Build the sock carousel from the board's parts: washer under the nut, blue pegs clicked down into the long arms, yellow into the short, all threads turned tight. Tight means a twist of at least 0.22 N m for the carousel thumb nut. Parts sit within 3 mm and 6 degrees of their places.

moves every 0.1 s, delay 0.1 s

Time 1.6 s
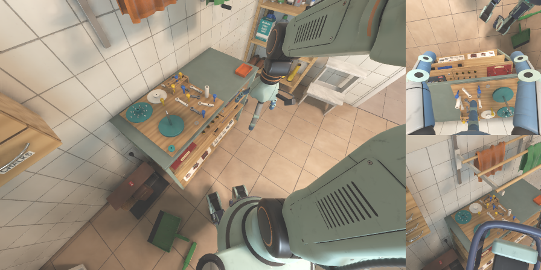C560 R553606338500600501403500475142t500418647i571541647m429541647e550506260

hold
R500503500
R500509500e500508500
R500517500e500517500
R500523499e500521501
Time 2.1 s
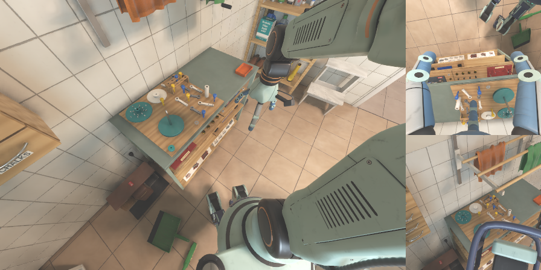C560 R553607338500600501403500475142t500418647i571541647m429541647e550506260

R500524500e499520503
R500523501e499519502
R500521501e499520501
R500520500e499520500
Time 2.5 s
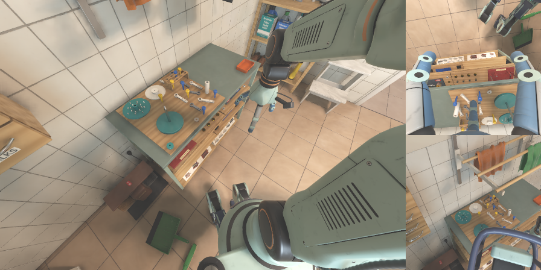C560 R553609337500600501403500475142t500418647i571541647m429541647e550506260

R500519500e499520500
R500516500e499520498
R500510500e499517496
R500503500
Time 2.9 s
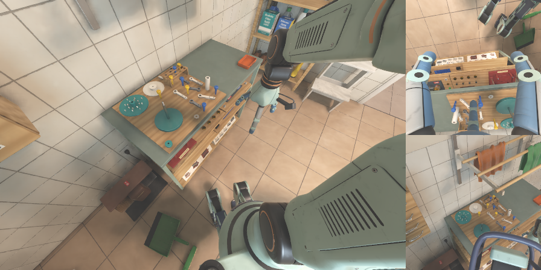C560 R554607335500600501403500475142t500418647i571541647m429541647e550506257

hold
R500500500
hold
hold
B501499502
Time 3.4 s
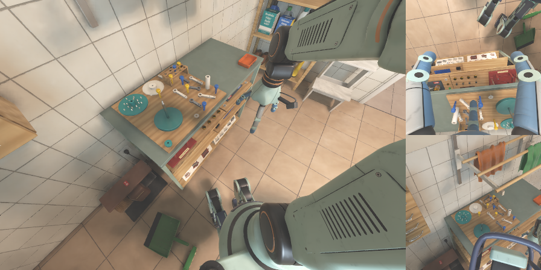C560 R554606335500600501403500475142t500418647i571541647m429541647e550506257

B505496507
B510491514
B516486523
B521482531
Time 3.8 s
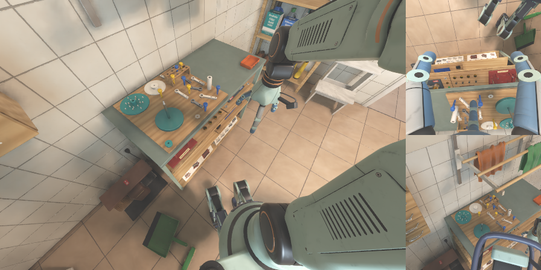C560 R554606335500600501403500475142t500418647i571541647m429541647e550506257

B527478538
B531475544
B535472550
B537470553
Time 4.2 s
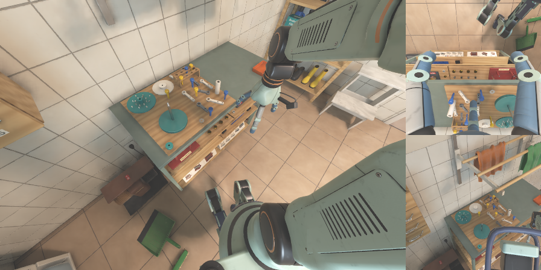C560 R554606335500600501403500475142t500418647i571541647m429541647e550506257

B539468556
B541466559
B543466560
B543466560
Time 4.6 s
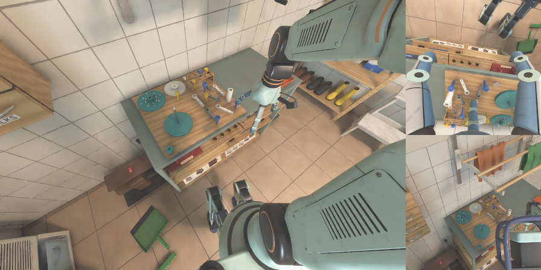C560 R554606335500600501403500475142t500418647i571541647m429541647e550506257

B542467559
B540468557
B538470554
B535472550
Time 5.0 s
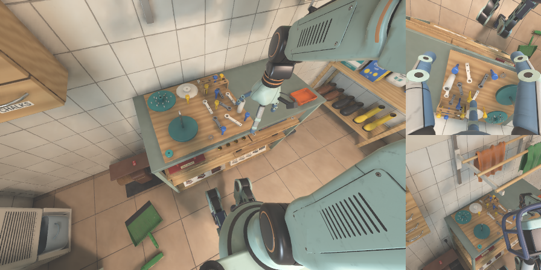C560 R554606335500600501403500475142t500418647i571541647m429541647e550506257

B531475544
B525479537
B521482531
B515486523
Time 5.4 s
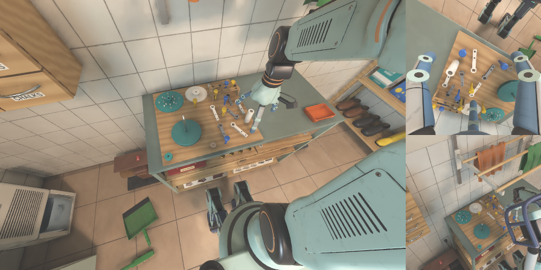C560 R554606335500600501403500475142t500418647i571541647m429541647e550506257

B510491515
hold
hold
hold
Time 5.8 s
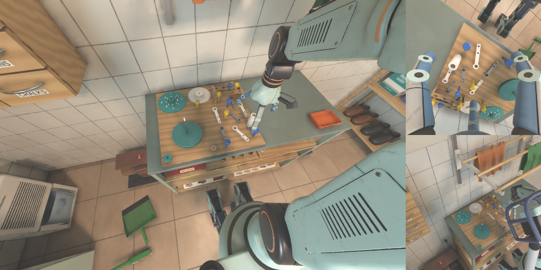C560 R554606335500600501403500475142t500418647i571541647m429541647e550506257

hold
hold
hold
hold
R501502502t500509500i492495500m508495500
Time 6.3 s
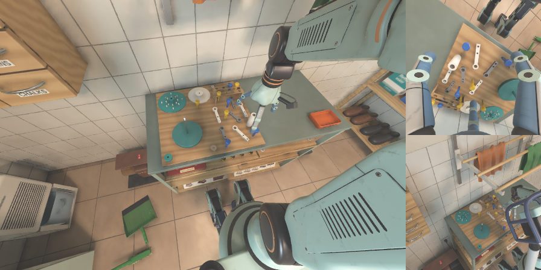C560 R554606335500600501403500475142t500418647i571541647m429541647e550506257

R503504504t500512500i490494500m510494500
R503504505t500511500i491495500m509495500
R503504506t500508499i491495499m509495499
R503505506t500506500i491495500m509495500
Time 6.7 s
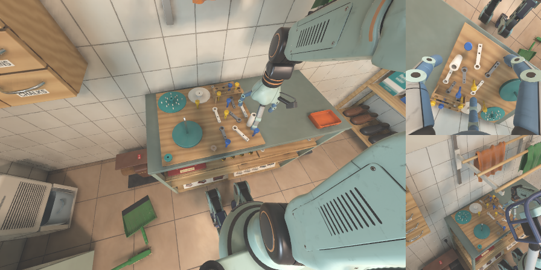C560 R555608337500600501403500475120t500432647i559534647m441534647e550506260

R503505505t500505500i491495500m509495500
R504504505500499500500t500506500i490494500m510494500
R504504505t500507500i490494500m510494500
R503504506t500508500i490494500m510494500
